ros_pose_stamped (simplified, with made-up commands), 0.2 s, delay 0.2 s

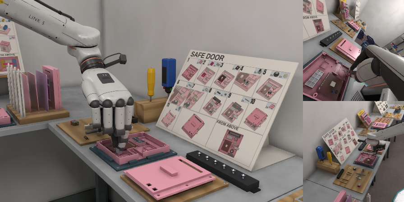R 273 -446 55, -6 -4 -100, -84 -54 7, 0, tips 22 54 177, 23 79 179, 9 62 97, -14 59 86, -31 57 78. Base. Camera -509 -517 362, 97 -2 -25, -2 -100 1
pose: {position: {x: 0.2726, y: -0.4463, z: 0.0550}, orientation: {x: 0.878, y: -0.478, z: -0.018, w: 0.031}}
gripper: {position: 0.0000}
thumb: {thumb_x: 0.0220, thumb_y: 0.0536, thumb_z: 0.1766}
index: {index_x: 0.0230, index_y: 0.0788, index_z: 0.1789}
middle: {middle_x: 0.0091, middle_y: 0.0625, middle_z: 0.0972}
ring: {ring_x: -0.0144, ring_y: 0.0586, ring_z: 0.0860}
little: {little_x: -0.0306, little_y: 0.0572, little_z: 0.0782}
base: {forward: 0.0000, left: 0.0000, turn_left: 0.000}

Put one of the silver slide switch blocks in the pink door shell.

pose: {position: {x: 0.2742, y: -0.4447, z: 0.0507}, orientation: {x: 0.875, y: -0.482, z: -0.014, w: 0.039}}
thumb: {thumb_x: 0.0230, thumb_y: 0.0588, thumb_z: 0.1751}
index: {index_x: 0.0238, index_y: 0.0734, index_z: 0.1773}
middle: {middle_x: 0.0091, middle_y: 0.0624, middle_z: 0.0971}
ring: {ring_x: -0.0147, ring_y: 0.0589, ring_z: 0.0857}
little: {little_x: -0.0300, little_y: 0.0571, little_z: 0.0781}
base: {forward: 0.0001, left: 0.0001, turn_left: 0.000}
